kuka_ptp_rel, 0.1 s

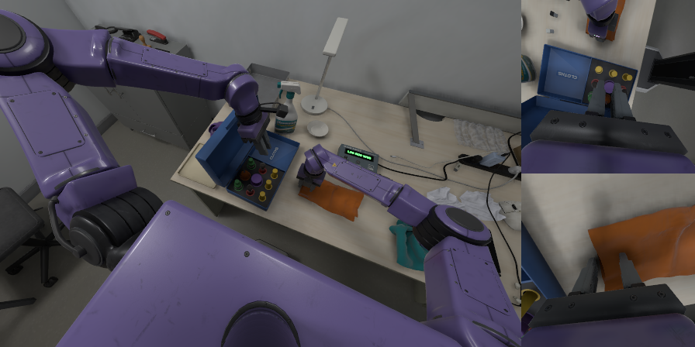R joints 69 18 84 85 41 94 44, 466 -23 14, 0 -5 -100, -3 -100 5, 40. L joints 141 53 38 125 107 62 -56, 416 155 242, 1 -34 -94, -100 -5 0, 16. Torso joints 751. Base. Head 25 62. Camera 108 27 698, 43 20 -88, 42 -91 0

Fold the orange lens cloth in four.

R: PTP_REL {A1 -0.07, A2 0.23, A3 -0.02, A4 0.16, A5 -0.06, A6 -0.11, A7 0.03}
R: GRIP(34.3)
